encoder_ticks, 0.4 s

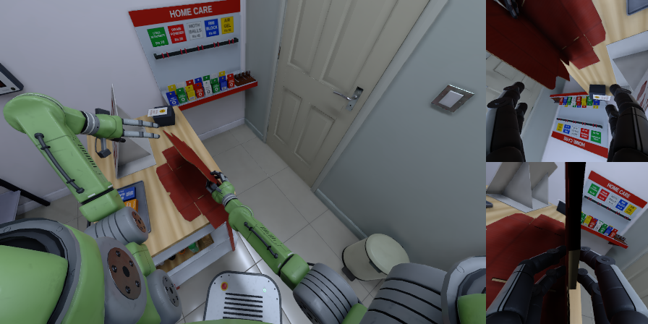R joints -43 -39 93 18 52 9 10, 515 175 934, 78 58 -23, 62 -67 42, 0, tips 19 -5 145, 18 7 146, -18 5 146, -18 -7 146. L joints 42 -5 87 54 88 -138 -57, 531 417 1168, 62 -19 -76, 2 97 -23, 126, tips 18 74 147, 18 -74 147, -18 -74 147, -18 74 147. Torso joints 738. Base. Head 5 52. Camera 106 8 1579, 62 5 -78, 8 -100 0
1555,1600,3102,2258,2636,2155,2163,0,19,-5,145,18,7,146,-18,5,146,-18,-7,146,2528,1986,3037,2661,3052,482,1403,126,18,74,147,18,-74,147,-18,-74,147,-18,74,147,738,0,0,2048,2099,2635

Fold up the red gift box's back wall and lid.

1693,1610,3028,2387,2985,1880,2243,0,18,16,131,18,-29,121,-18,-28,123,-18,31,120,2528,1987,3039,2660,3053,481,1405,126,18,74,147,18,-74,147,-18,-74,147,-18,74,147,737,0,0,2048,2099,2635
